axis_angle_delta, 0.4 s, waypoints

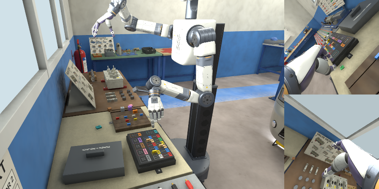R 595 -62 1261, 0 0 -100, 100 0 0, 96, tips 15 -12 123, 21 106 124, 4 106 125, -13 107 122, -28 104 102. L 380 383 858, -1 22 -98, -21 -96 -21, 5, tips 15 -32 124, 16 -61 126, 6 -44 75, -10 -40 66, -22 -39 60. Base. Camera 579 1133 1352, -17 -90 -39, -98 19 0

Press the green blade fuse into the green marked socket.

right position: 0.0 -0.1 0.0; rotation: 0.97 -0.07 -0.22 0.1; thumb: 0.0 0.0 0.0
left position: -0.4 -1.3 -1.1; rotation: 0.06 -0.31 0.95 9.6; gripper: 0.6; thumb: 0.0 0.0 0.0; index: 0.0 0.0 0.0; middle: 0.0 0.0 0.0; ring: 0.0 0.0 0.0; little: 0.0 0.0 0.0
base: 0.0 0.0 0.0
